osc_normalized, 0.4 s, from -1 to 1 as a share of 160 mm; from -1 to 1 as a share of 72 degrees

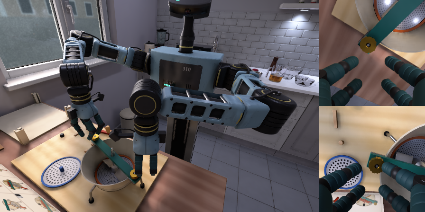R 473 -204 1046, 0 0 -100, -2 100 0, 27, tips 18 -21 131, 19 21 131, -19 18 130, -19 -18 130. L 499 55 1051, 0 0 -100, -88 -48 0, 35, tips 19 25 131, 19 -26 131, -19 -22 131, -19 22 131. Base. Camera 751 203 1422, -78 -36 -51, -44 90 4

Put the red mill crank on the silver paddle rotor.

[-0.384, -0.381, -0.181, -0.002, 0.000, 0.510, 0.54, 0.000, 0.000, 0.000, 0.000, 0.000, 0.000, 0.000, 0.012, 0.000, 0.000, -0.008, 0.003, -0.417, 0.413, 0.199, 0.002, 0.002, -0.028, 0.39, 0.000, 0.000, 0.000, 0.000, 0.000, 0.000, 0.000, -0.008, -0.002, 0.000, 0.007, 0.000, 0.000, 0.000, 0.000]
